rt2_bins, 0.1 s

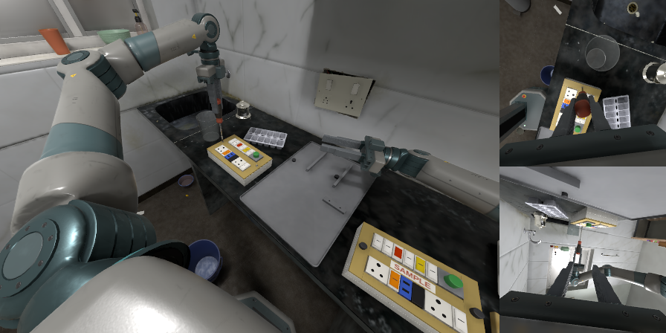R 655 82 1036, -17 99 0, -99 -17 -1, 46. L 605 523 1066, 1 0 -100, 97 24 0, 30. Base. Camera 123 46 1388, 59 39 -71, 55 -84 0

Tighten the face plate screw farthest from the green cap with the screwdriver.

0 128 128 128 128 128 128 163 128 127 128 128 128 87 216 128 128 128
